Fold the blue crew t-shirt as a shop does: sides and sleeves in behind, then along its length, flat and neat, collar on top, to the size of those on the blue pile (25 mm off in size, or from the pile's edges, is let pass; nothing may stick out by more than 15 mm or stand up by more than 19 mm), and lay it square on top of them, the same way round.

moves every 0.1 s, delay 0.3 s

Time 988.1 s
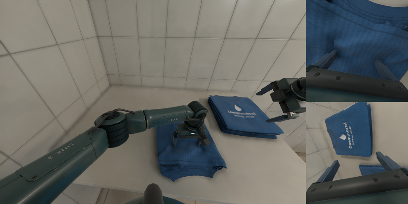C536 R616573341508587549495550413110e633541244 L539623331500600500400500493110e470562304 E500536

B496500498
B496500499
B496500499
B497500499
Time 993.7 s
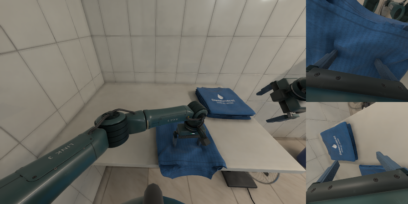C536 R616573341508587549495550413110e633541244 L539623331500600500400500493110e470562304 E500536

B496500498
B496500498
B496500498
B497500499
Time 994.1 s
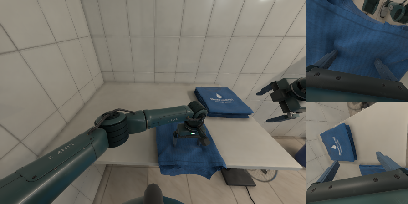C536 R616573341508587549495550413110e633541244 L539623331499600500400499493110e470562304 E500536

B497500499
B497500499
B497501499
hold
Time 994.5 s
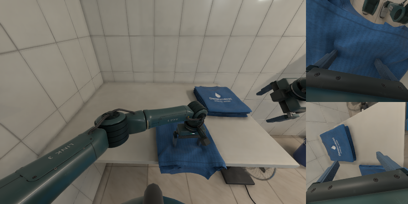C536 R616573341508587549495550413110e633541244 L539623331500600500400500493110e470562304 E500536

B499500499
B499500499
hold
B499500500
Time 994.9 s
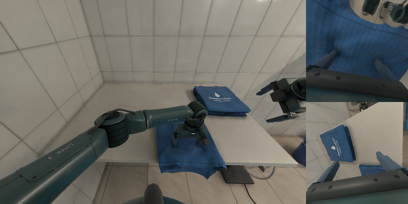C536 R616573341508587549495550413110e634541244 L539623331500600500400500493110e470562304 E500536

hold
B498500499
B495500498
B492500496
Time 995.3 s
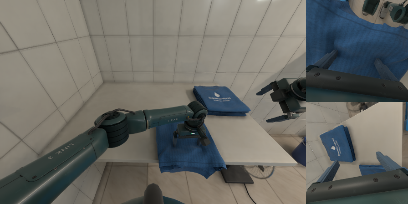C536 R616573341508587549495550413110e633541244 L539623331500600500400500493110e470562304 E500536

B489501495
B488501495
B489501496
B491500496
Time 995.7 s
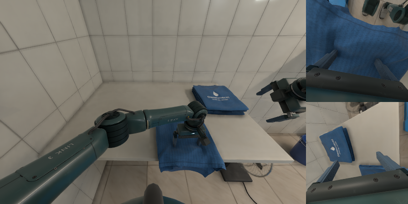C536 R616573341508587549495550413110e633541244 L539623331499600500400499493110e470562304 E500536

B494500497
hold
hold
hold
